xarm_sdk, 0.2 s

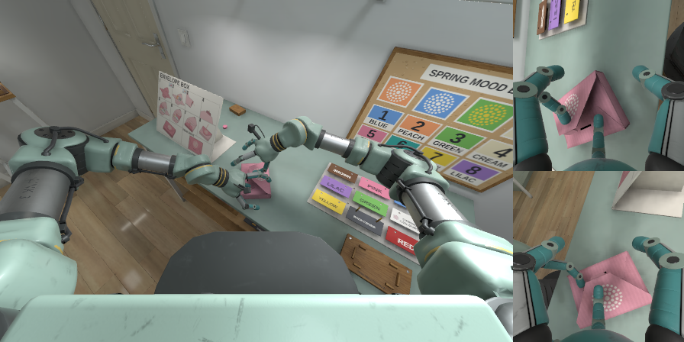R 536 44 124, 12 71 -69, 63 -60 -50, 104, tips 0 -60 147, 52 30 147, -52 30 147. L 431 -1 75, 13 -70 -70, -97 4 -23, 105, tips 0 60 147, 52 -30 147, -53 -30 147. Base. Head 0 52. Camera 102 0 620, 61 0 -79, 0 -100 0
right.set_servo_cartesian([535.5, 43.6, 123.6, -144.1, -31.0, 25.9])
right.set_gripper_position(623)
right.move_thumb(0.0, -60.0, 146.7)
right.move_index(52.0, 29.9, 146.8)
right.move_middle(-52.2, 30.1, 146.6)
left.set_servo_cartesian([431.3, -1.2, 74.9, -162.2, -42.7, -104.9])
left.set_gripper_position(628)
left.move_thumb(0.0, 60.1, 146.7)
left.move_index(52.3, -30.3, 146.7)
left.move_middle(-52.8, -30.4, 146.9)
base.move(0.0, 0.0, 0.0)
head.move(0.0, 51.9)

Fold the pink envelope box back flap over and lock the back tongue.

right.set_servo_cartesian([537.9, 50.8, 110.1, -144.1, -31.3, 25.8])
right.set_gripper_position(622)
right.move_thumb(0.0, -60.2, 146.7)
right.move_index(52.0, 30.1, 146.7)
right.move_middle(-51.5, 29.8, 146.8)
left.set_servo_cartesian([430.9, 0.2, 74.7, -162.5, -42.8, -104.7])
left.set_gripper_position(640)
left.move_thumb(0.0, 60.1, 146.4)
left.move_index(52.6, -30.5, 146.6)
left.move_middle(-56.0, -30.2, 146.3)
head.move(-0.1, 51.9)
